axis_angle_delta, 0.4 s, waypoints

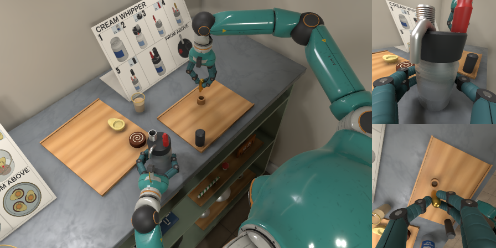R 581 -155 128, 1 0 -100, -87 -49 -1, 9, tips 0 -12 145, 12 13 146, -12 15 146. L 476 128 55, 65 -73 -19, -75 -67 0, 65, tips 0 44 145, 12 -38 146, -12 -38 146. Base. Camera -25 463 963, 47 -42 -78, -67 -74 -1

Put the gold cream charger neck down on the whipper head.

right position: -4.4 12.1 9.4; rotation: -0.01 0.00 1.00 23.0; gripper: 0.0; thumb: 0.0 0.5 -0.2; index: 0.0 -0.3 -0.1; middle: 0.0 -0.4 -0.2
left position: 0.0 0.0 -0.1; rotation: 0.15 0.85 -0.51 0.1; gripper: 5.0; thumb: 0.0 -2.8 -0.5; index: 0.0 2.2 -0.5; middle: 0.0 2.3 -0.5
base: 0.0 0.0 0.0
